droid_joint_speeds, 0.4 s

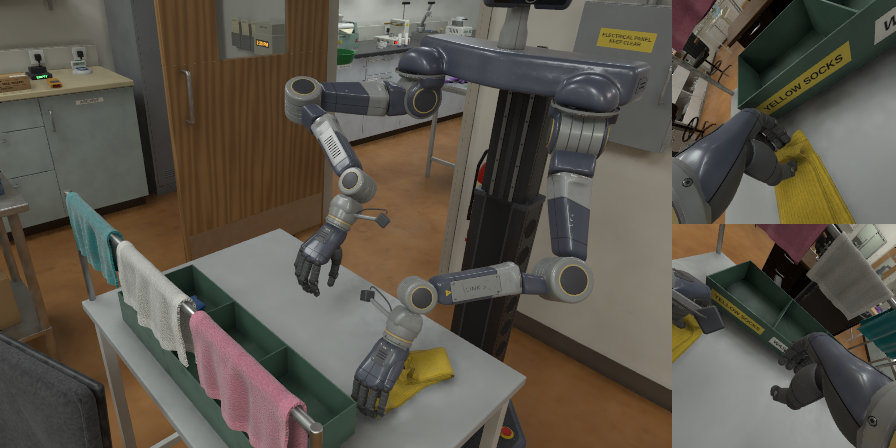R joints 30 86 -116 99 -141 58 -89, 511 -89 154, 0 0 -100, 100 4 0, 34, tips 14 23 125, 21 71 126, 4 72 125, -12 72 122, -28 74 109. L joints 28 35 -69 68 8 -58 46, 570 126 16, -4 0 -100, -100 -8 4, 28, tips 15 -23 124, 21 -67 125, 4 -66 125, -12 -67 121, -28 -68 109. Torso joints 677. Base. Camera 1141 589 794, -62 -63 -46, -73 68 4

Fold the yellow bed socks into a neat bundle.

[0.00, 0.00, 0.00, 0.00, 0.00, 0.00, 0.00, 0.64, 0.000, 0.000, 0.000, 0.000, 0.000, 0.000, 0.000, 0.000, 0.000, 0.000, 0.000, 0.000, 0.000, 0.000, 0.000, 0.03, -0.02, 0.00, 0.04, 0.02, -0.03, -0.03, 0.84, 0.002, -0.011, 0.000, 0.000, 0.014, 0.000, 0.000, 0.016, 0.000, 0.000, 0.016, 0.000, 0.000, 0.016, 0.000, 0.000, 0.000, 0.000, 0.000]
